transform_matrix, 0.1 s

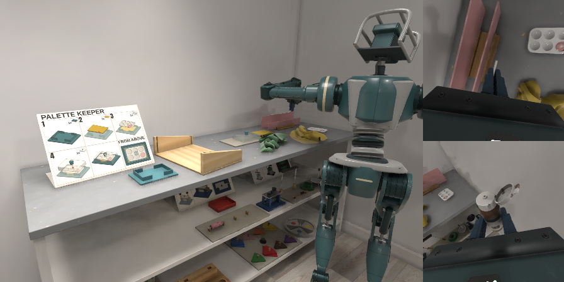R 453 -194 184, 72 49 -48, 57 -82 2, 30. L 463 477 155, 43 14 -89, -31 -90 -29, 3. Base. Camera -1435 57 447, 84 47 -27, 49 -87 0
right matrix: 0.389 0.573 0.722 0.453 0.289 -0.819 0.495 -0.194 0.875 0.016 -0.484 0.184; gripper: 0.030
left matrix: 0.847 -0.311 0.432 0.463 -0.404 -0.904 0.142 0.477 0.346 -0.295 -0.891 0.155; gripper: 0.003
base: 0.000 0.000 0.000

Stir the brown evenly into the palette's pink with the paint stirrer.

right matrix: 0.388 0.573 0.722 0.453 0.289 -0.819 0.495 -0.194 0.875 0.016 -0.484 0.184; gripper: 0.029
left matrix: 0.832 -0.111 0.544 0.483 -0.234 -0.958 0.163 0.422 0.503 -0.263 -0.823 0.148; gripper: 0.000
